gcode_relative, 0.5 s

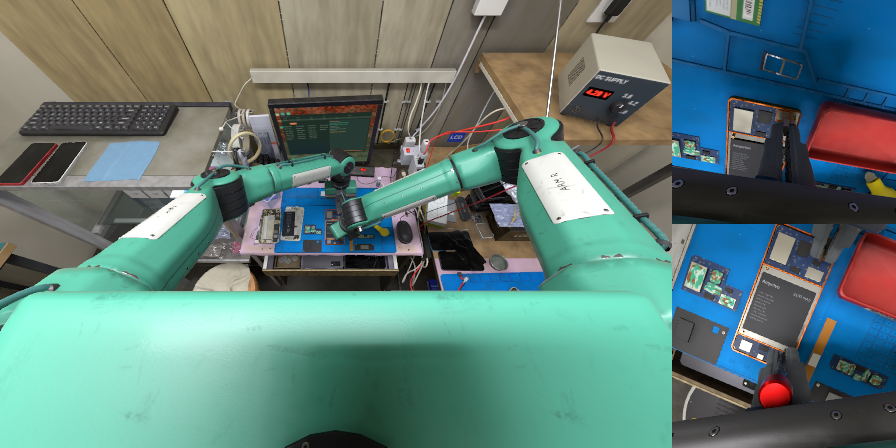R 489 -23 55, 22 15 -96, 54 -84 -1, 6. L 607 -18 36, -20 -1 -98, 6 -100 0, 4. Base. Head 0 60. Camera 122 -1 766, 50 0 -87, 0 -100 0

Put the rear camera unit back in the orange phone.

T1 G91 G1 X0.0 Y0.0 Z0.0 A0.0 B0.0 C0.0 S0.0
T2 G91 G1 X4.3 Y26.1 Z1.5 A11.9 B-0.4 C-1.2 S0.3
